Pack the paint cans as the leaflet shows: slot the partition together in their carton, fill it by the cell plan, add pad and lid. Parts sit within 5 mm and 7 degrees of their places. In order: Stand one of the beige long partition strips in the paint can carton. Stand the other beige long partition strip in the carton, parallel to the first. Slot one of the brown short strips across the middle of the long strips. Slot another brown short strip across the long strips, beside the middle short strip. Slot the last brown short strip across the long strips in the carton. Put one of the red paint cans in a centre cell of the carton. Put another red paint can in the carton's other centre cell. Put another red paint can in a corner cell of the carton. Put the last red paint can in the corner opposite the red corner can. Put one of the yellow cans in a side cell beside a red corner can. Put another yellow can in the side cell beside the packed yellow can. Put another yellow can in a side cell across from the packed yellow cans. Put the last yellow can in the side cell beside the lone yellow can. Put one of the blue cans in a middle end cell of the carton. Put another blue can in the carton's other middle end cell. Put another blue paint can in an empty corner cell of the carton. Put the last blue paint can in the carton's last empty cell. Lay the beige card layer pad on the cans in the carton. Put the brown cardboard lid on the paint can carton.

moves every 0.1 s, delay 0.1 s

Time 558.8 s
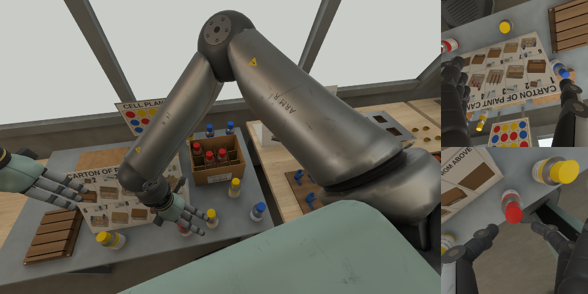C552 R458652290508600497594491467046t500468644i523600631m500531647r477602629e499529322 L382607295500600500402500519126t500576645i523426647m500426647r477426647e357520228

hold
R501499500
hold
hold
hold
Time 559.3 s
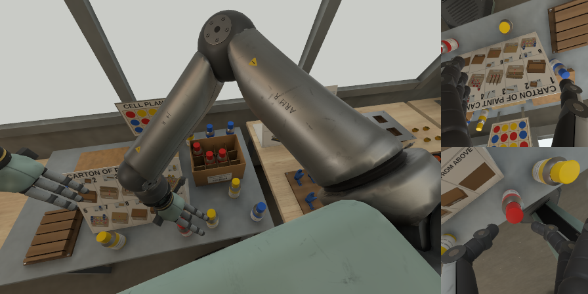C552 R458652290508600497594491467046t500468644i523600631m500531647r477602629e499529322 L382607295500600500402500519126t500576645i523426647m500426647r477426647e357520228

R502508498i500502498m500498500e500513504
R503518497t500504500i500501499m500492499r500499501e500527507
R503523497t500500501i500502498m500498500r500500499e501533508
R503523498t500505499i500502498m500492498r500499501e501533506
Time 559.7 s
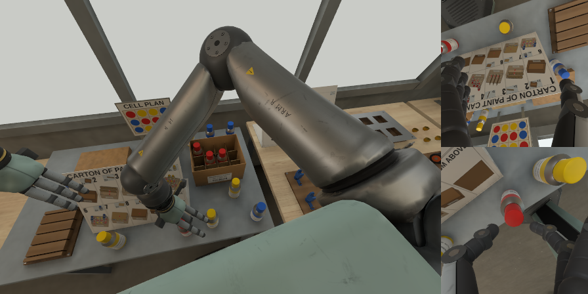C552 R459657290508600497594491467041t500469644i523599632m500528646r477602630e500535323 L382607295500600500402500519126t500576645i523426647m500426647r477426647e357520228

R503520498t500499500i500504496m500503500r500501499e500525504
R502515499t500499500i500504496r500503497e501521503
R501509499r500503498
Rm500502501
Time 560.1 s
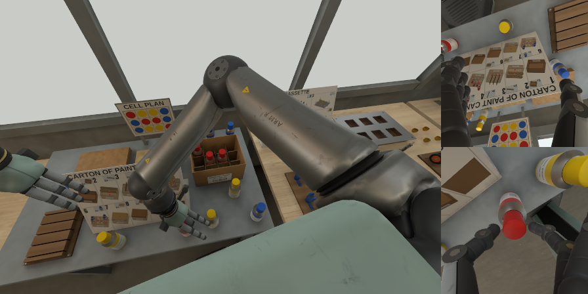C552 R459665289509600497594491467041t500470644i523599632m500528646r477601631e500546325 L382607295500600500402500519126t500576645i523426647m500426647r477426647e357520228

hold
Rt500501500i500504497m500499500
Rt500505500m500495500
Rt500508500m500492500
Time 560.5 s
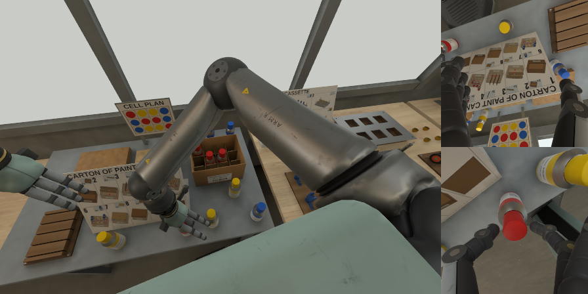C552 R459665289508600497594491467042t500469645i523600631m500529647r477602629e500548325 L382607295500600500402500519126t500576645i523426647m500426647r477426647e357520228

Rt500511500m500489500
Rt500502500m500497499r500500501
Rt500505498i500497502m500491497r500496503
Rt500509497i500494505m500484494r500494505
